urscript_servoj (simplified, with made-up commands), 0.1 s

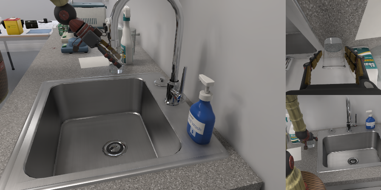R joints 3 25 48 93 0 -31 0, 682 -36 220, 69 -4 -72, 5 100 0, 85. Torso joints 400. Camera 576 -904 524, 23 85 -48, 97 -25 2
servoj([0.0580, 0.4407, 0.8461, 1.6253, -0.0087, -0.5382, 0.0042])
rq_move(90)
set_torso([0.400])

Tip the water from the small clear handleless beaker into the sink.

rq_move(132)
